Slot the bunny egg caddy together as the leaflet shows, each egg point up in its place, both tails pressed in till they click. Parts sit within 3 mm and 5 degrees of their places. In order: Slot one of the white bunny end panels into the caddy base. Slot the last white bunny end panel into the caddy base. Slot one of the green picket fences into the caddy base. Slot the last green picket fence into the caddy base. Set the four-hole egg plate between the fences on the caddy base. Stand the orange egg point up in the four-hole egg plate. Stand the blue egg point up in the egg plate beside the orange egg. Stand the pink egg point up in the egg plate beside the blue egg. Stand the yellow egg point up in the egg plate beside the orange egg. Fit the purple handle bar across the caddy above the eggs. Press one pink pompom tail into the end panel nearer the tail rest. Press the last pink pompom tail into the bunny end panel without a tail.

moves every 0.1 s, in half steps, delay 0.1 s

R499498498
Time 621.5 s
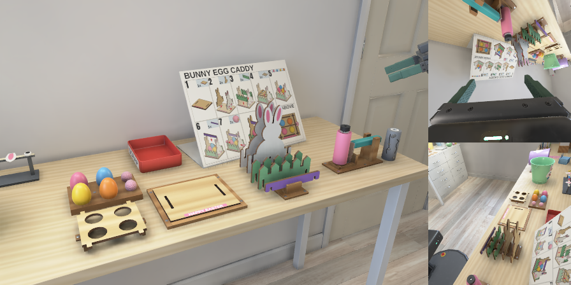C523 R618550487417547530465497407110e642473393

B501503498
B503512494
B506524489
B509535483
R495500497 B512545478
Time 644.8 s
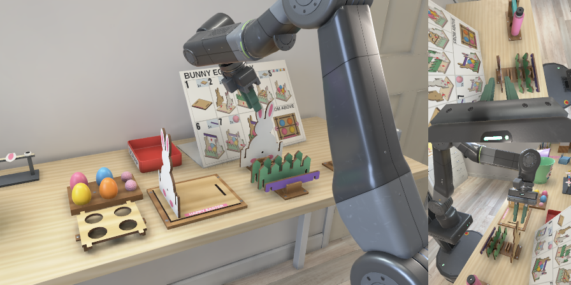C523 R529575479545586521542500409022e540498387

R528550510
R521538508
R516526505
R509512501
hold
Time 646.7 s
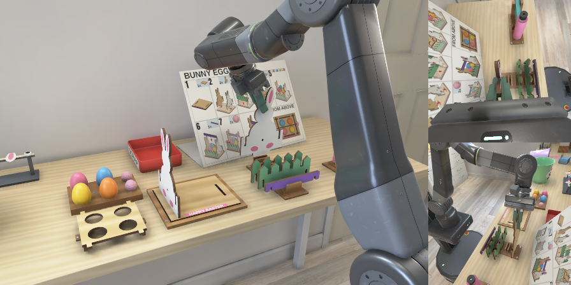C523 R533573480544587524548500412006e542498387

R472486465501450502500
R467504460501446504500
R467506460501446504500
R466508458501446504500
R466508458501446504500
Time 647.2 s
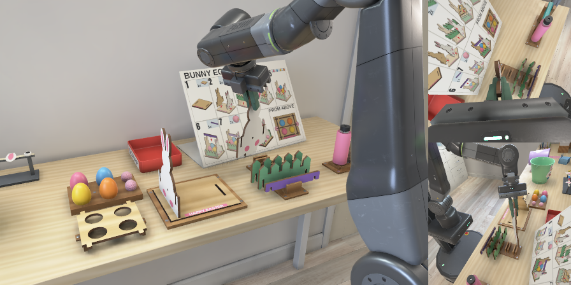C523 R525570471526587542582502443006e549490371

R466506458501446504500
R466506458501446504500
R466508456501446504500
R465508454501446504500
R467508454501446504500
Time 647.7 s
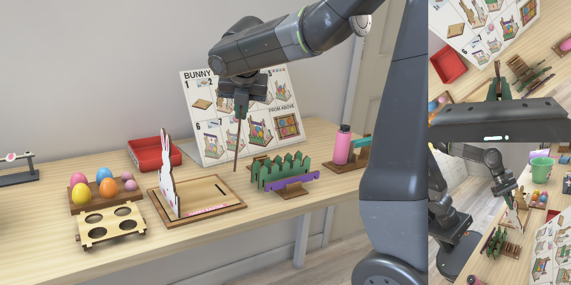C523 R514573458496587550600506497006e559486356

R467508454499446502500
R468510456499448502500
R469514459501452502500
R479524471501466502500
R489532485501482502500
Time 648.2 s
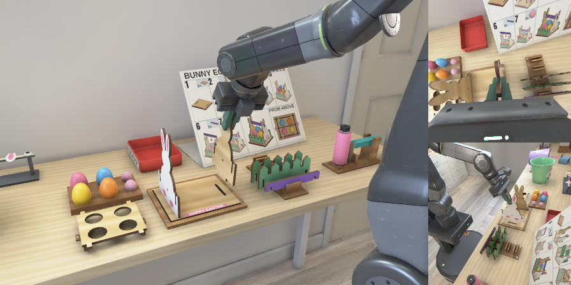C523 R507576447475586544592508538006e564486350

R498530494
R501522498500498500500
R502510499
hold
hold
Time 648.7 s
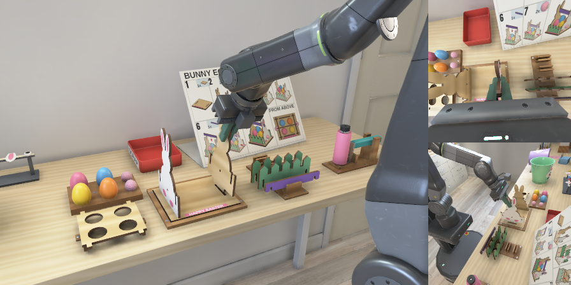C523 R506582446472586542590508543006e562486352

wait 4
R500502500
R500506500
R499510498
R499510498
R502508499
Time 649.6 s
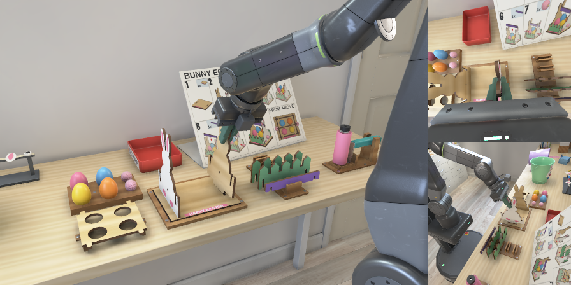C523 R506583446472586542590508543006e562486353

R502506501
R504504501
R507504502
R507504504500500500500
R507504504
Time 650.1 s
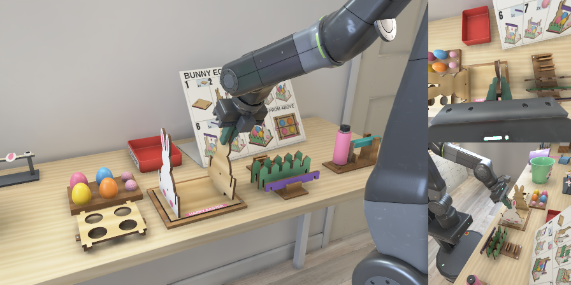C523 R506584447471586542590510542006e562486353

R507504504
R507506502
R502506499503500495500
R498504499504500493500
R495506497504500493500
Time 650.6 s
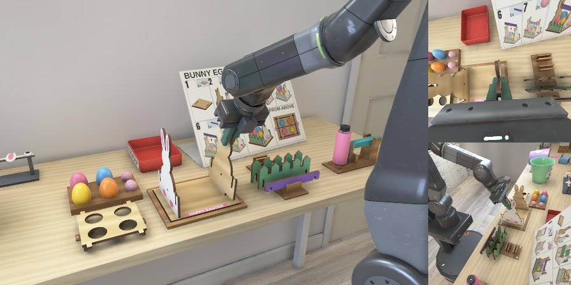C523 R507585447471586542590509542006e562486353

R493508498502500493500
R493510498502500493500
R493506498502500493500
R493504496505500494500
R493504496503500495500
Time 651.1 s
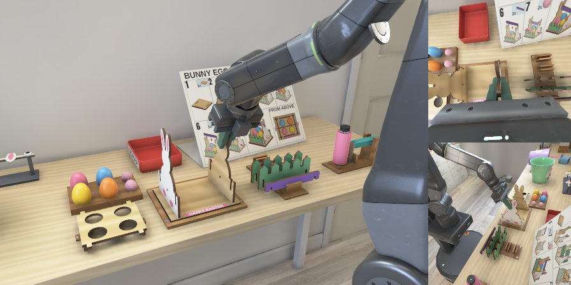C523 R505586446477587544591503542006e560486354

R495502497503500497500
R498502499
R499502498500500500500
hold
hold
R500500500500500500500
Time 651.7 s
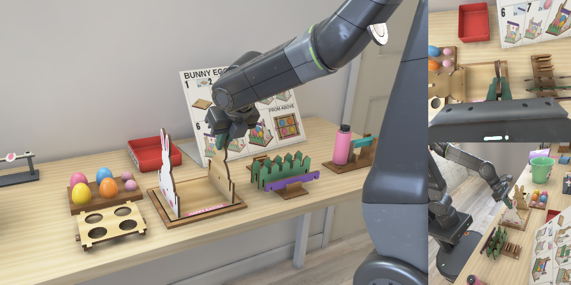C523 R504587445479586546591500542006e559486354

hold
hold
hold
R502500499500500500516
hold
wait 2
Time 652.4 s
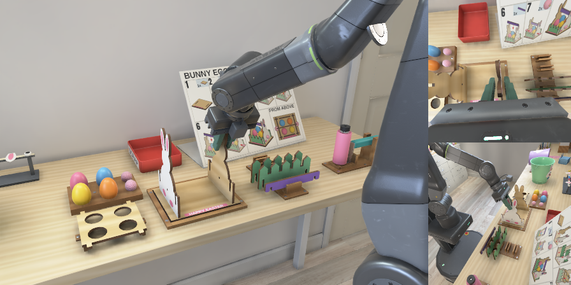C523 R504587445479586546591500542022e559486354

hold
hold
hold
hold
hold
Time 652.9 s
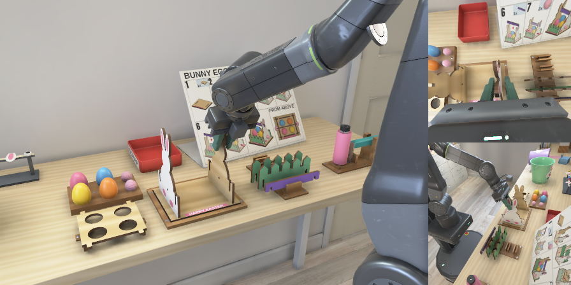C523 R504587445479586546591500542022e559486354

hold
hold
hold
R506472486
R514444471
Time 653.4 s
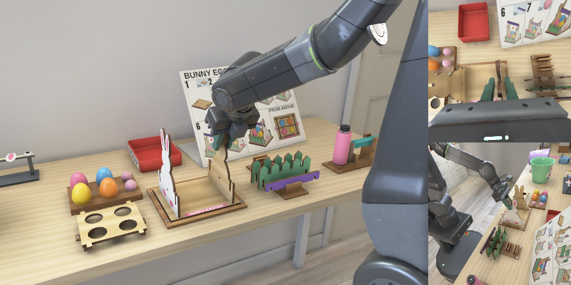C523 R504585444479586546591499542022e561486353

R522420456
R526416454498504501500
R534438475494520502500
R542474502489540504500
R544508526487552504500
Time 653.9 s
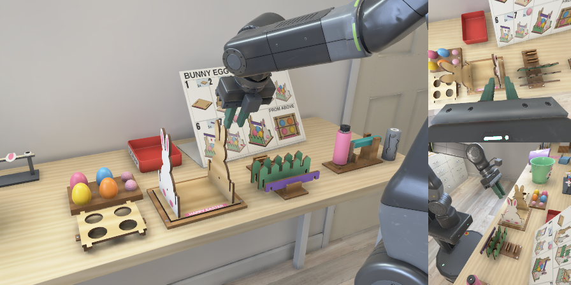C523 R511568436483587546594502533022e573485341

R543530537487556504500
R544538541487558504500
R544538541487558504500
R543538539487558504500
R541538540487558506500
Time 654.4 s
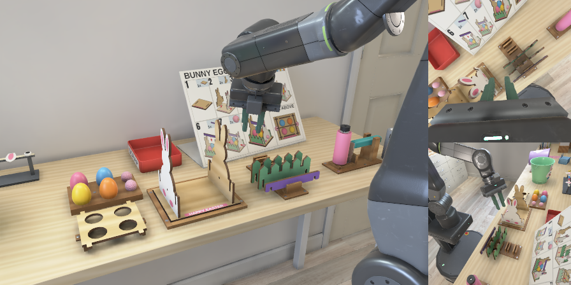C523 R523577447501593538598507479022e565486350

R541538538487558504500
R541538538487558504500
R541538538487558504500
R540536536489556504500
R538534534489554504500
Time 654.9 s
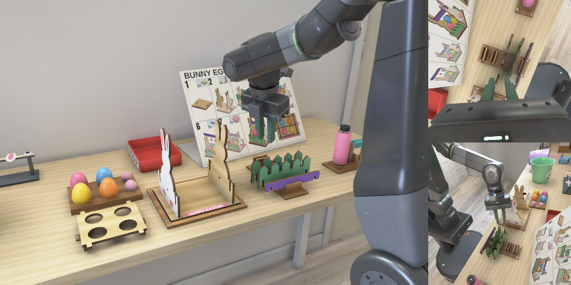C523 R534587457514597521571505430022e555488366

R534532529489550504500
R526524523490538503500
R517514514494524502500
R508506506
R502500499500502500500
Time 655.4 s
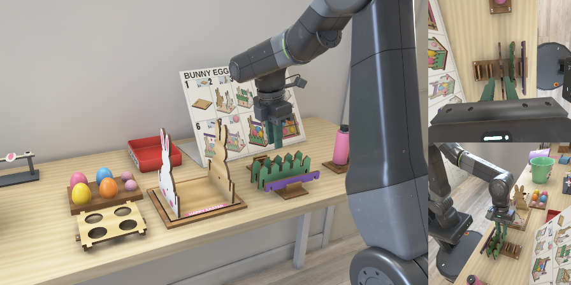C523 R541594464516598507543499410022e552493380

hold
R501498498
hold
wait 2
R505522496
R511546495
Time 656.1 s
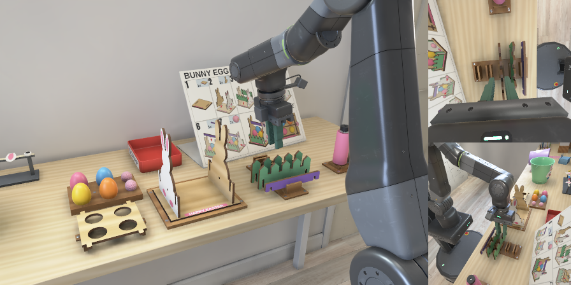C523 R541594464516598507542500409022e552493381

R513560496
R512558498
R509548501
R506532500
R504516499
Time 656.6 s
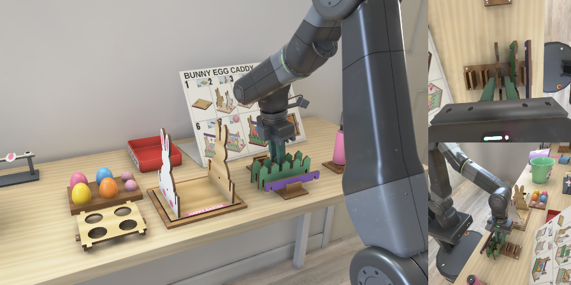C523 R544608464516598507542499409022e550496387

hold
hold
R499498498501500502478
hold
hold
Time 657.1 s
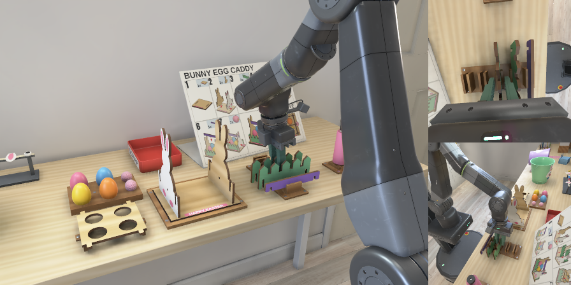C523 R544610464516599507543500409022e550496388

R502498499
hold
hold
hold
hold
R499468498
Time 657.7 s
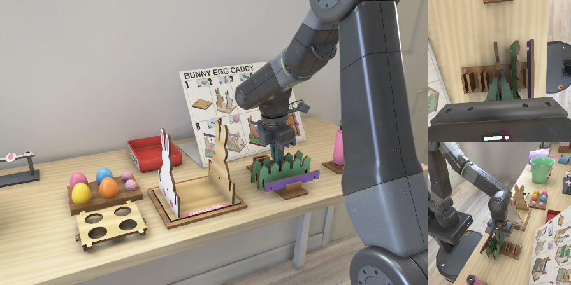C523 R544610464515599507543500409006e550496388

R498436499
R481416508
R460416519
R432432529
R414454533
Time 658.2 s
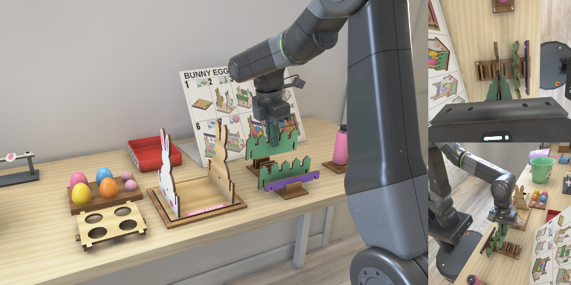C523 R538592467515599507543500409006e551494382

R400472516
R395482492
R397488471
R401496457
R401500451
